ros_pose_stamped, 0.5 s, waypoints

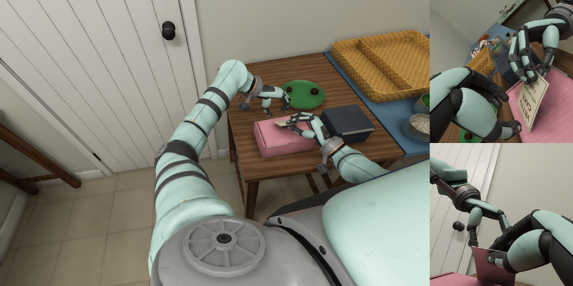R 406 -81 111, 74 56 -36, 56 -22 80, 0, tips 13 34 104, 18 43 105, 3 45 105. L 466 -67 115, -11 -23 -97, 11 97 -24, 30, tips 13 -18 104, 18 -61 105, 3 -60 105. Base. Camera 50 226 614, 59 -11 -80, -30 -95 -9
right_pose: {position: {x: 0.4065, y: -0.0814, z: 0.1111}, orientation: {x: 0.551, y: 0.613, z: 0.555, w: 0.108}}
right_gripper: {position: 0.0000}
right_thumb: {thumb_x: 0.0132, thumb_y: 0.0341, thumb_z: 0.1040}
right_index: {index_x: 0.0177, index_y: 0.0426, index_z: 0.1049}
right_middle: {middle_x: 0.0032, middle_y: 0.0452, middle_z: 0.1050}
left_pose: {position: {x: 0.4657, y: -0.0667, z: 0.1148}, orientation: {x: -0.060, y: -0.990, z: 0.117, w: 0.049}}
left_gripper: {position: 0.0296}
left_thumb: {thumb_x: 0.0127, thumb_y: -0.0183, thumb_z: 0.1041}
left_index: {index_x: 0.0176, index_y: -0.0606, index_z: 0.1052}
left_middle: {middle_x: 0.0031, middle_y: -0.0604, middle_z: 0.1049}
base: {forward: 0.0000, left: 0.0000, turn_left: 0.000}

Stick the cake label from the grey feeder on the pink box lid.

right_pose: {position: {x: 0.4001, y: -0.0811, z: 0.0938}, orientation: {x: 0.551, y: 0.613, z: 0.555, w: 0.108}}
right_thumb: {thumb_x: 0.0142, thumb_y: 0.0407, thumb_z: 0.1015}
right_index: {index_x: 0.0171, index_y: 0.0368, index_z: 0.1024}
right_middle: {middle_x: 0.0036, middle_y: 0.0436, middle_z: 0.1049}
left_pose: {position: {x: 0.4589, y: -0.0633, z: 0.0825}, orientation: {x: -0.066, y: -0.998, z: 0.017, w: 0.008}}
left_gripper: {position: 0.0301}
left_thumb: {thumb_x: 0.0129, thumb_y: -0.0180, thumb_z: 0.1041}
left_index: {index_x: 0.0175, index_y: -0.0608, index_z: 0.1052}
left_middle: {middle_x: 0.0031, middle_y: -0.0606, middle_z: 0.1050}
base: {forward: 0.0000, left: 0.0002, turn_left: 0.000}
